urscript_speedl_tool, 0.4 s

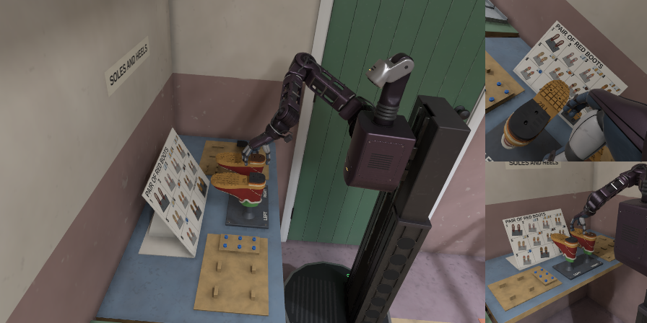R 94 683 1011, 1 100 -6, -100 1 -7, 65, tips 13 0 105, 20 78 105, 5 78 105, -8 34 54, -18 34 48. Base. Camera 1676, 3 56 83, 100 -6 0

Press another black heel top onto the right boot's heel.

speedl(in_tool([-0.225, 0.003, -0.020, -0.01, -0.02, 0.05]), a=5)
rq_move(43)
set_thumb([0.000, 0.000, 0.000])
set_index([0.000, 0.000, 0.000])
set_middle([0.000, 0.000, 0.000])
set_ring([0.000, 0.000, 0.000])
set_little([0.001, -0.001, 0.005])
set_base([0.000, 0.000, 0.000])
